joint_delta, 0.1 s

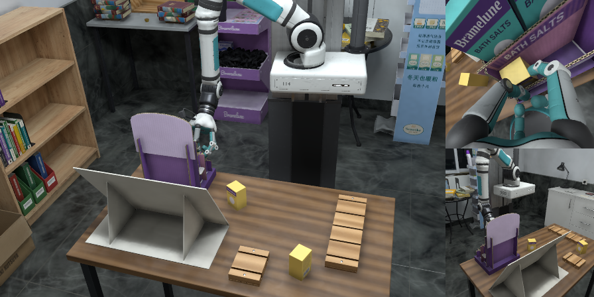R joints 79 48 130 108 48 1, 310 -361 102, 74 -11 -67, -66 7 -74, 31, tips 0 17 125, 31 -7 145, 16 22 108, -16 22 108, -31 -7 145. Torso joints 761. Base. Camera 1665 83 1035, -81 -21 -54, -21 98 -6

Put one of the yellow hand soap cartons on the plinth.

R500504499503500496501t500500500i484502494m500500500r500500500l515502494 B500500500
